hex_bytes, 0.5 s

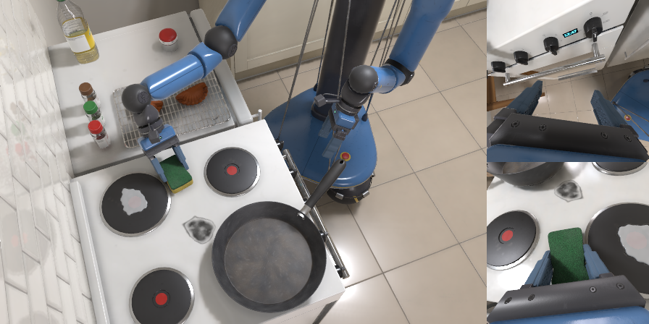R -202 1097 586, 37 73 -57, -84 0 -55, 57. L 235 1130 694, -35 87 -36, 2 39 92, 94. Camera 2034, -1 87 49, 100 1 0

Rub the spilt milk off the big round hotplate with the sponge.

8D68507497598008B7677800800800800800800000
